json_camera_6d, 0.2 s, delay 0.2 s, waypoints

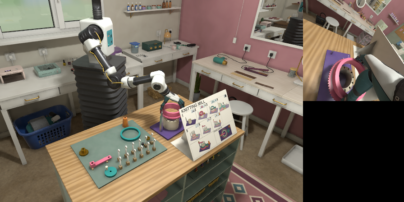R 131 47 1352, -3 86 51, 97 -9 21, 96, tips 16 -22 118, 21 114 119, 4 114 121, -12 111 120, -27 105 102. Base. Camera 1672, 2 -86 -51
{"arm": {"position": [0.131, 0.047, 1.352], "rotation": [-0.228, -0.502, 0.834, 0.973, -0.093, 0.210], "gripper": 0.096, "thumb": [0.016, -0.022, 0.118], "index": [0.021, 0.114, 0.119], "middle": [0.004, 0.114, 0.121], "ring": [-0.012, 0.111, 0.120], "little": [-0.027, 0.105, 0.102]}, "base": [0.000, 0.000, 0.000]}

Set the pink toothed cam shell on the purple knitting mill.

{"arm": {"position": [0.130, 0.075, 1.371], "rotation": [-0.220, -0.501, 0.837, 0.975, -0.091, 0.202], "gripper": 0.096, "thumb": [0.014, -0.009, 0.122], "index": [0.019, 0.098, 0.124], "middle": [0.004, 0.107, 0.123], "ring": [-0.012, 0.106, 0.122], "little": [-0.028, 0.107, 0.101]}, "base": [0.000, 0.001, 0.001]}
